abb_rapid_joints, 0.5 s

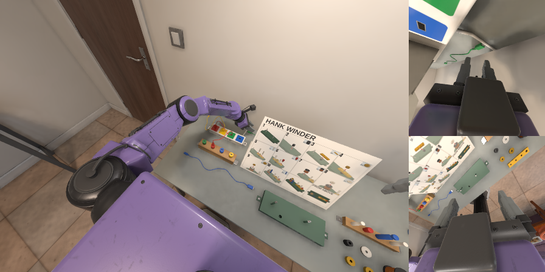R joints 154 77 52 120 65 133 -158, 380 -330 384, 0 0 -100, -48 -88 0, 94. L joints 85 10 42 42 16 -35 105, 704 68 50, 36 -61 -70, 86 51 0, 30. Torso joints 786. Base. Camera 111 38 711, 48 30 -82, 53 -85 0
T_ROB_R: MoveAbsJ [154.4,77.1,51.8,120.4,64.7,133.2,-158.2], vmax, fine, tool0;
T_ROB_R: g_MoveTo 94.0;
T_ROB_L: MoveAbsJ [84.6,10.3,41.8,41.7,16.3,-35.2,104.6], vmax, fine, tool0;
T_ROB_L: g_MoveTo 29.8;
Set_torso [786.3];
Set_base [0.0,0.0,0.0];

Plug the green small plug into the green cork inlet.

T_ROB_L: MoveAbsJ [77.4,6.8,43.2,30.9,17.6,-39.3,103.2], vmax, fine, tool0;
